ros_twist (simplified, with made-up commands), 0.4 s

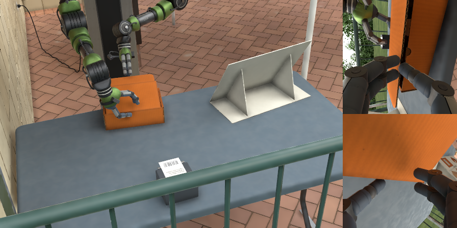R 618 -5 839, -21 70 -68, -39 58 71, 40, tips 0 -29 146, 12 28 147, -12 28 146. L 372 17 865, 95 -8 -30, -30 2 -95, 0, tips 0 7 146, 12 -8 147, -12 -8 147. Base. Camera 2191 -147 1876, -81 16 -57, 23 97 -5

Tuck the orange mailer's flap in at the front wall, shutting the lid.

right_twist: {linear: {x: 0.000, y: 0.000, z: 0.000}, angular: {x: 0.00, y: 0.00, z: 0.00}}
right_gripper: {position: 0.041}
right_thumb: {thumb_x: 0.000, thumb_y: 0.000, thumb_z: 0.000}
right_index: {index_x: 0.000, index_y: 0.000, index_z: 0.000}
right_middle: {middle_x: 0.000, middle_y: 0.000, middle_z: 0.000}
left_twist: {linear: {x: 0.008, y: -0.001, z: -0.004}, angular: {x: 0.00, y: -0.06, z: 0.00}}
left_gripper: {position: 0.000}
left_thumb: {thumb_x: 0.000, thumb_y: -0.035, thumb_z: -0.019}
left_index: {index_x: 0.000, index_y: 0.025, index_z: -0.012}
left_middle: {middle_x: 0.000, middle_y: 0.027, middle_z: -0.012}
cmd_vel: {linear: {x: 0.000, y: 0.000}, angular: {z: 0.000}}
